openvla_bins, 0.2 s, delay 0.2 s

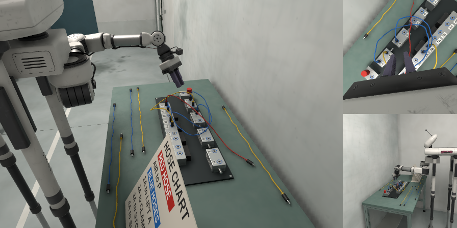R 40 -141 1053, 44 87 22, -48 43 -76, 23. Base. Camera 648, -2 -84 -55

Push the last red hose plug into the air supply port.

143 140 112 130 82 124 52 128 128 128
